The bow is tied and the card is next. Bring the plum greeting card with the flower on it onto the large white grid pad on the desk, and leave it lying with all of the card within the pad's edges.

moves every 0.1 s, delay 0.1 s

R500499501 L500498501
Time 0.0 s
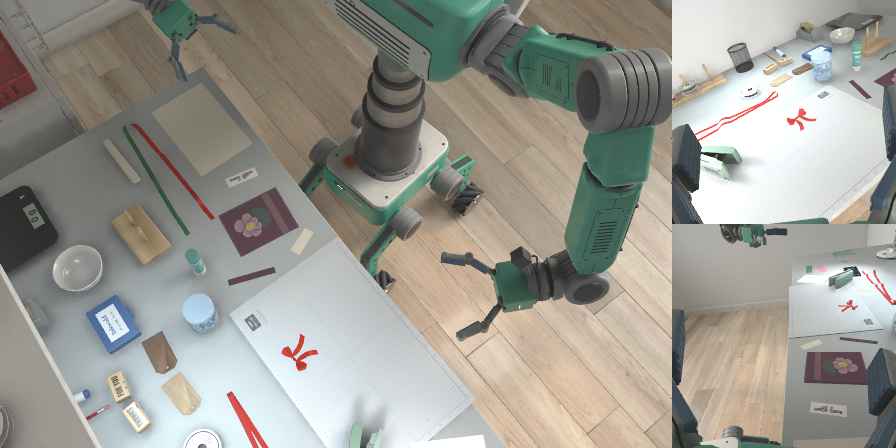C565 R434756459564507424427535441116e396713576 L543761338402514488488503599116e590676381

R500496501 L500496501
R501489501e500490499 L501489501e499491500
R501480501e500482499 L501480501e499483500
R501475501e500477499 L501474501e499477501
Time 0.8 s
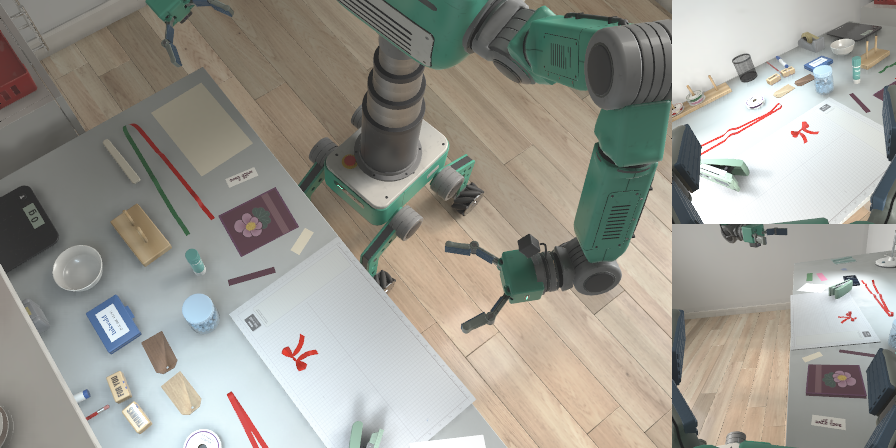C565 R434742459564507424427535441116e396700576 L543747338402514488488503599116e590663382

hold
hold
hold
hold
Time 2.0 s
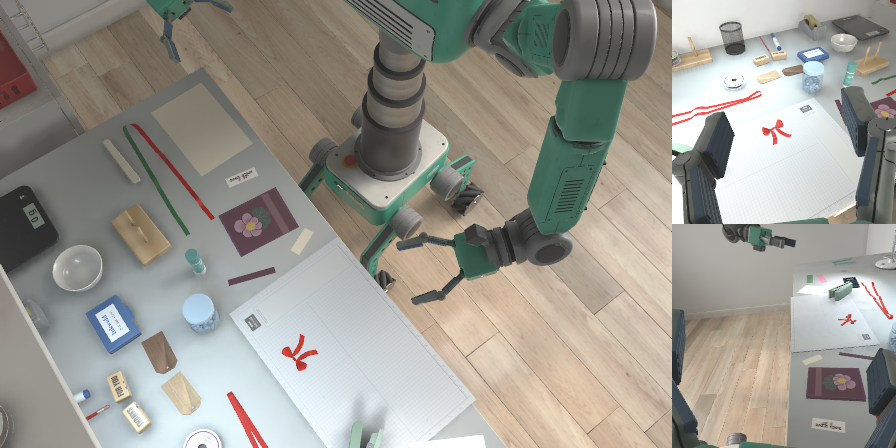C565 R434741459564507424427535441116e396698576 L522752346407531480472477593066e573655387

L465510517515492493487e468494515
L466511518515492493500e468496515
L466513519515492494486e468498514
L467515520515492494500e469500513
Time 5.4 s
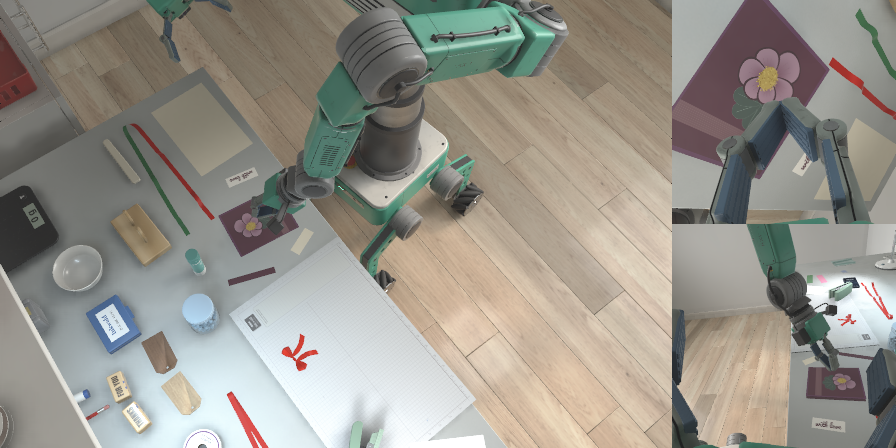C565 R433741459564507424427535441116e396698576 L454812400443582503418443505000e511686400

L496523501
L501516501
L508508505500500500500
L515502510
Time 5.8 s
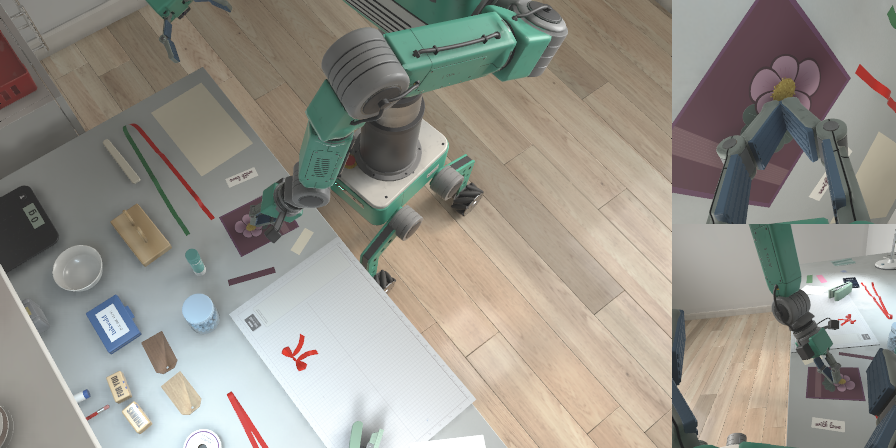C565 R433741459564507424427535441116e396698576 L455819401443582503418442505000e508693400

L521501515
L524501517
L526501518
L525501518
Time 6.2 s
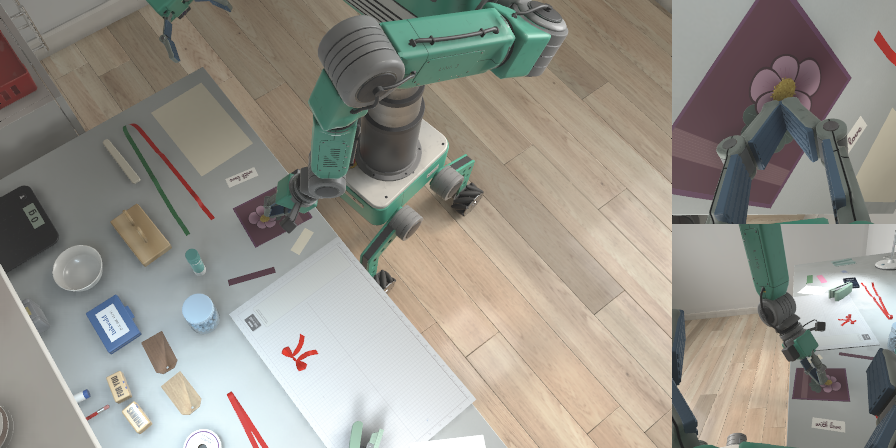C565 R433741459564507424427535441116e396698575 L463819407442582503418442505000e506691405

L521501515
L516499511
L512489506501501503500
L511480504501501508510
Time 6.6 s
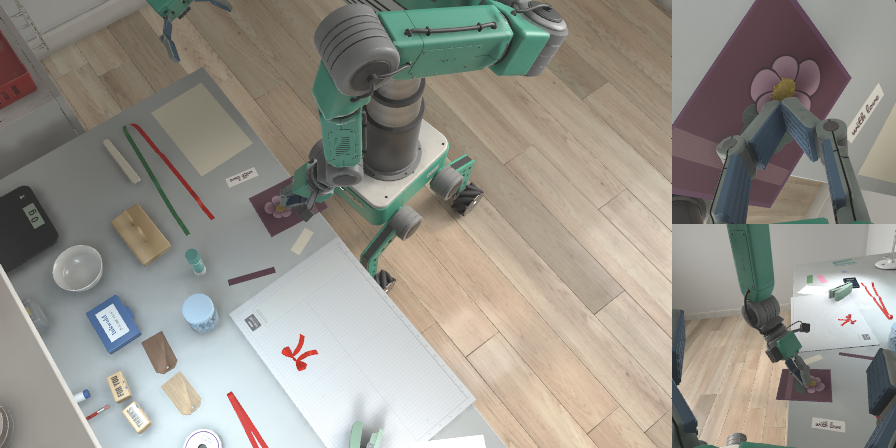C565 R433741459564507424427535441116e396698575 L469818412441581504419441506000e505689407

L520483506501500513506e511502477
L530492510501500516507e509521466
L536497511502500518500e505536466
L537497512502500519509e503544469
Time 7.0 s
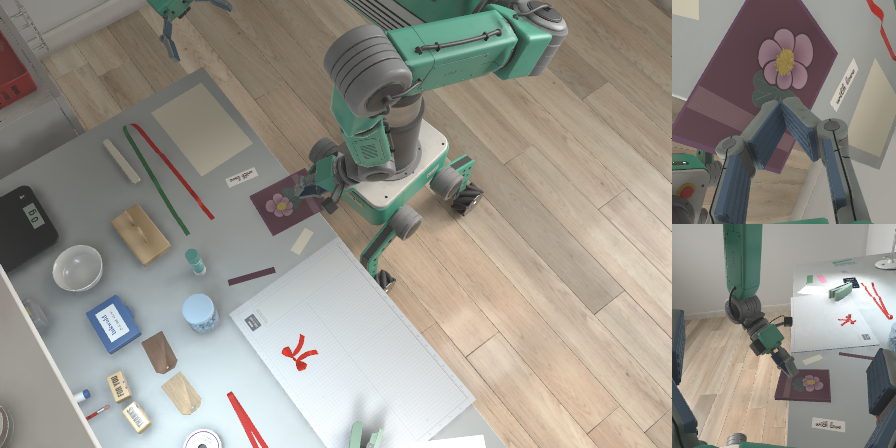C565 R433741459564507424427535441116e396698575 L480813416425566505434425505002e509695396

L536498514502500519500e504552470
L533499513501500519522e505558474
L524507509501500520500
Re499501499 L514515505502500519515e513565478
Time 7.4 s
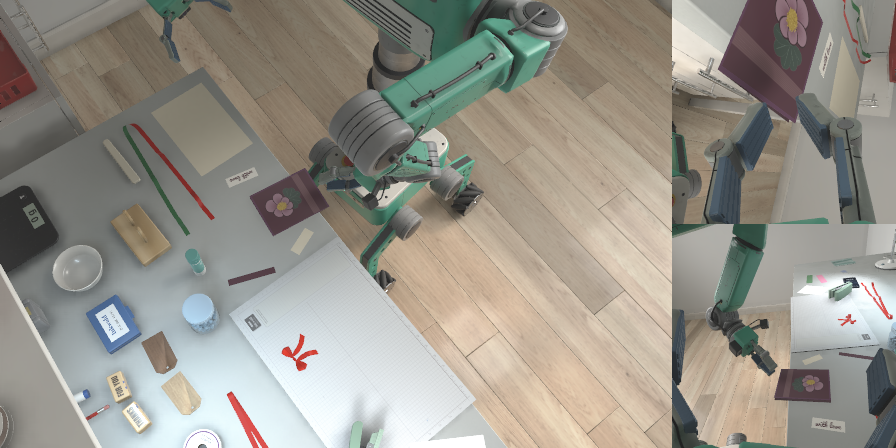C565 R433741459564507424427535441116e396698576 L493814421410543506457410503024e511719385

L507517502502500516500e521557478
L503515501501500513500e522543481
L501508500500500507500e514523490
L501502500
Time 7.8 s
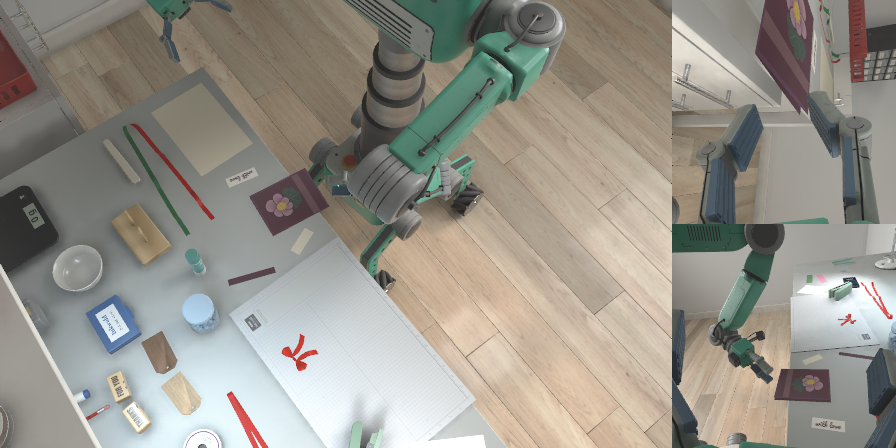C565 R434741459564507424427535441116e396699576 L494821421404526506474403502037e519738377

hold
hold
L491499498
L480499497
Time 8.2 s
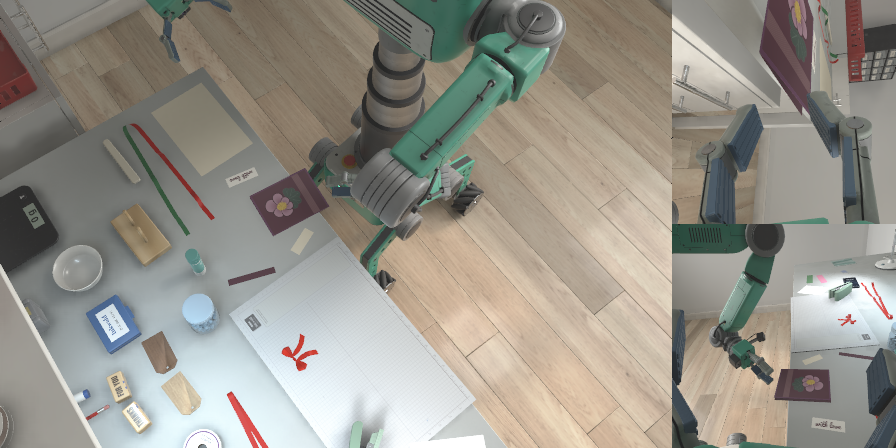C565 R433741459564507424427535441116e396699576 L491821421404526506474403502037e519737377

L477499496501499500500
L481500497e495493504
L489499498
hold
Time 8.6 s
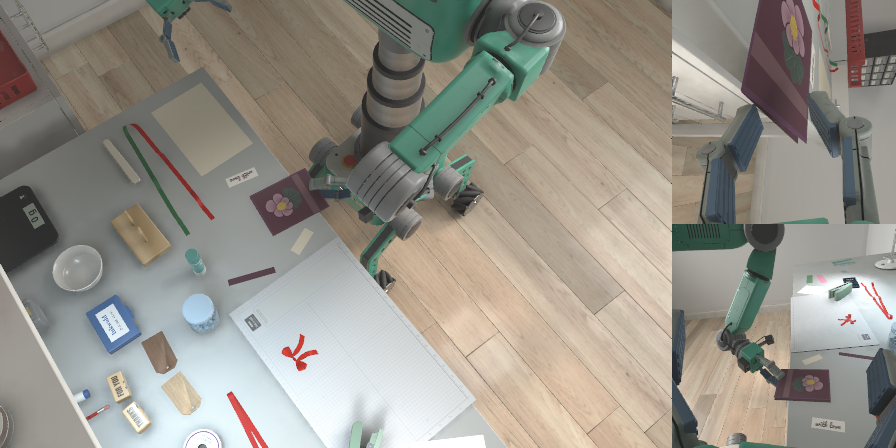C565 R433741459564507424427535441116e396699576 L484821420404526506474403501037e517734379

hold
L502499500500500501463
hold
hold
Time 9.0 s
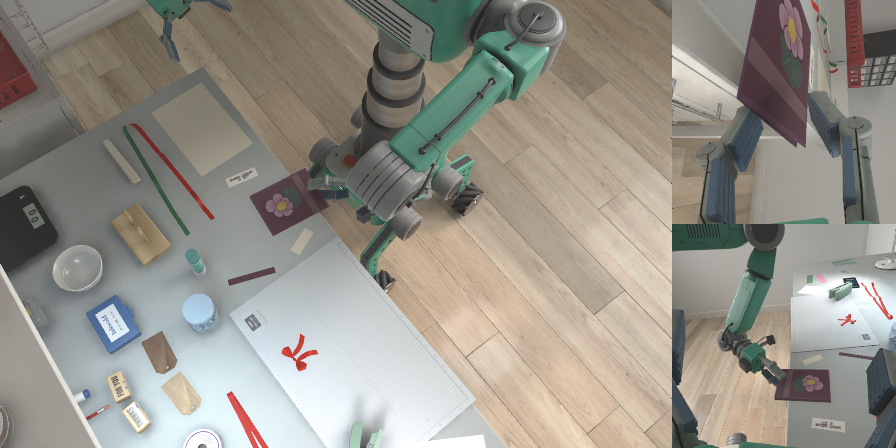C565 R433741459564507424427535441116e396699576 L484821420403525506475403501021e517734379

hold
hold
hold
L501497500
L502487500
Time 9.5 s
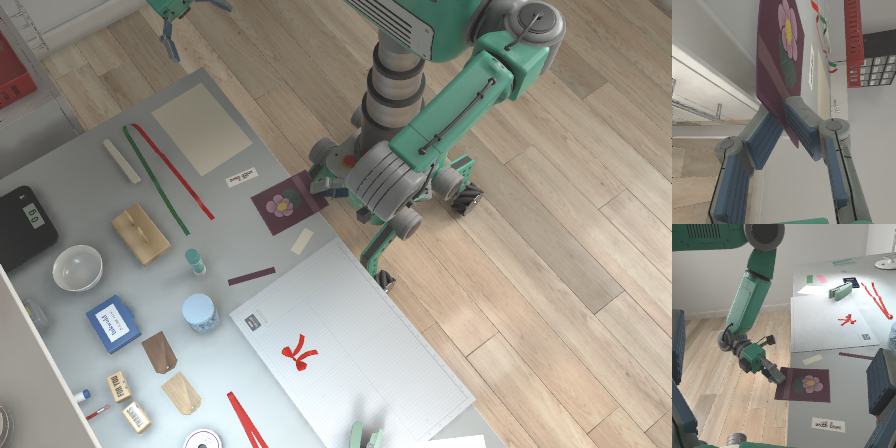C565 R433741459564507424427535441116e396699576 L484821419403525506475403501003e517734379

L502477500
L501474500e499475499
L500478500e498477501
L500487500
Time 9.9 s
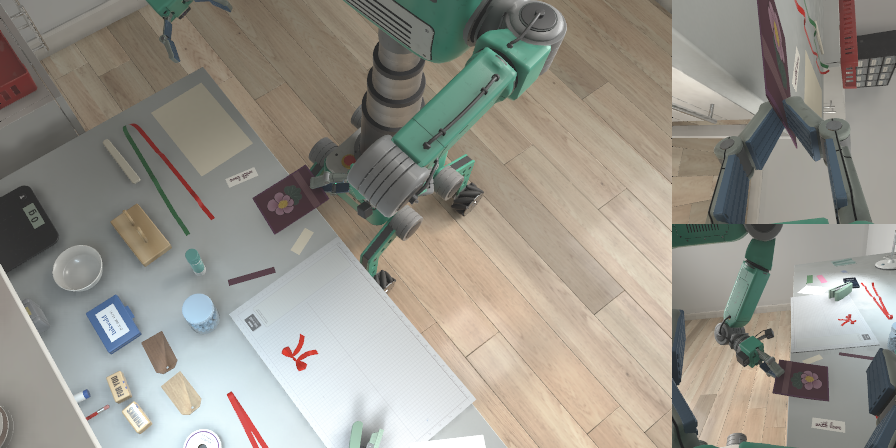C565 R433741459564507424427535441116e396699576 L484812419404526506474403501003e517725378

L501495500
hold
hold
L504490494500499500500
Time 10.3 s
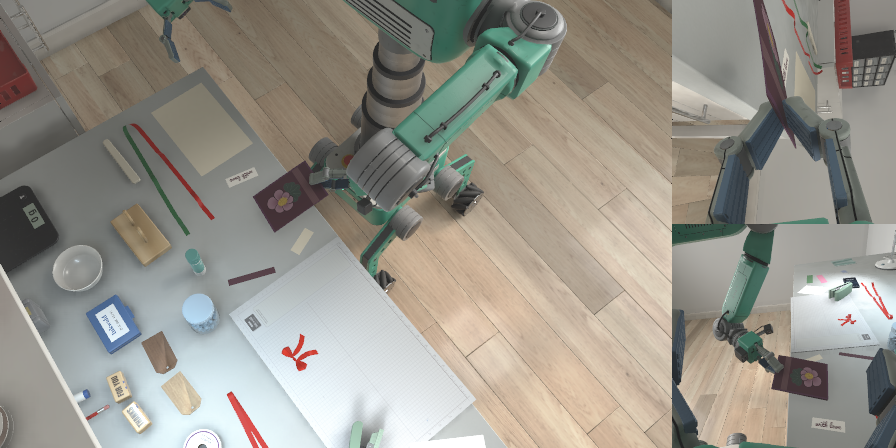C565 R433741459564507424427535441116e396699576 L484811419403525506475403501003e517724378

L507481485
L512477473499498500500e514468490
L516479462499497500500e519467488
L518486455500496499500e523473487
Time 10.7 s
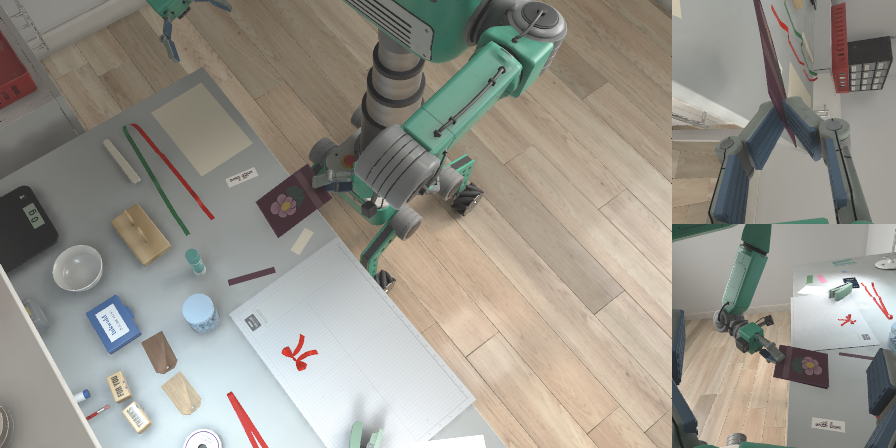C565 R433741459564507424427535441116e396699576 L488803411404526503474403501003e523713374

L519493452500496499500e525481486
L519498450500496499500e524486487
L518502450500495499500e520491489
L515507450500495499500e517496490
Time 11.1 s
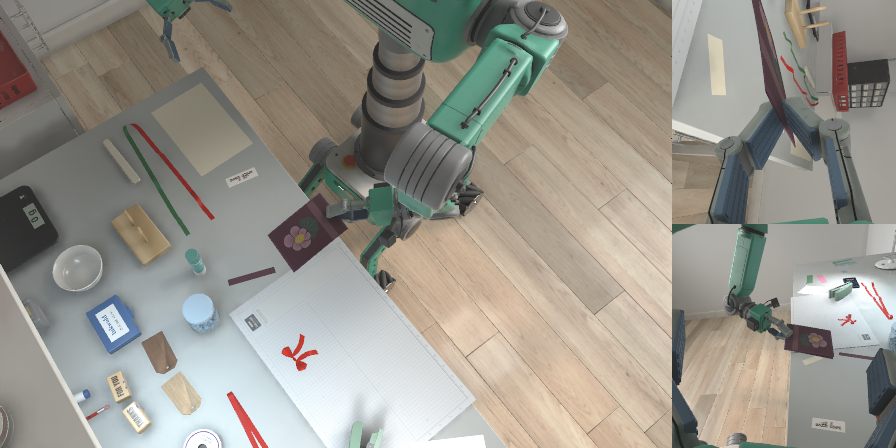C565 R433741459564507424427535441116e396699576 L496801390404528498472404499003e534706368

L511512452500496498500e514499491
L508517460500497497500e507506494
L505520472500498496511
L503520486500498496500
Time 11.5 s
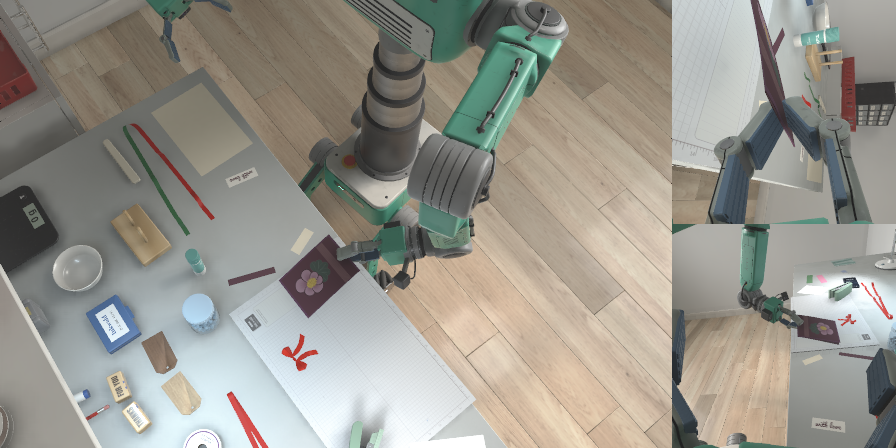C565 R434741459564507424427535441116e396699576 L500809370405532493468405497003e538709365

L502517496500499497500
L501509500
hold
L501499501
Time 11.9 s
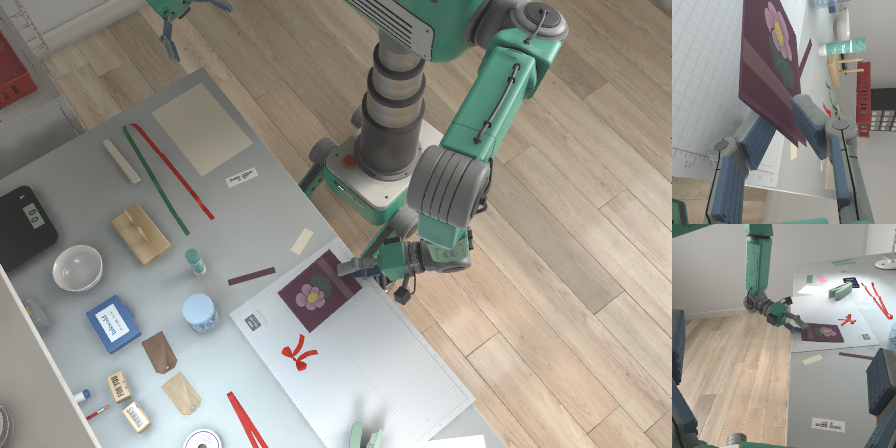C565 R433741459564507424427535441116e396699576 L500814369406534493466406497014e538712364

hold
hold
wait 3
L499499500500500492510
L497500500501500484521
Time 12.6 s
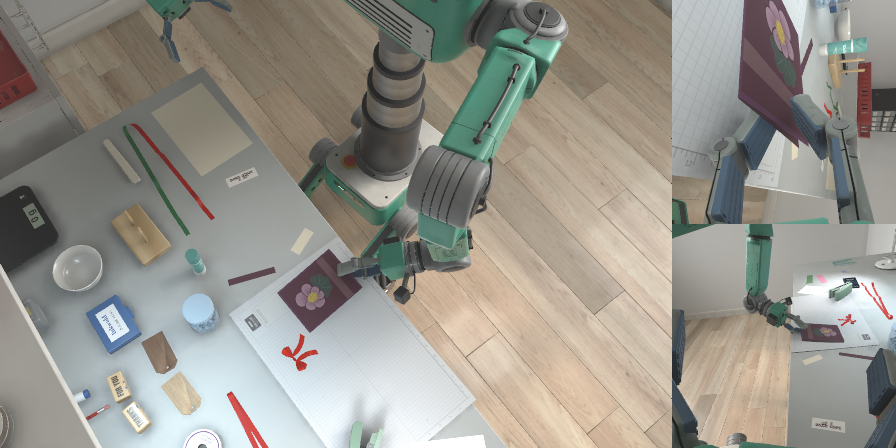C565 R433741459564507424427535441116e396699576 L500814369407536493465407497014e536710366

L495497500501500481500e477466524
L496496500501500480532e476465528
L496495500501500480500e478467530
L496496500501500481511e480470530
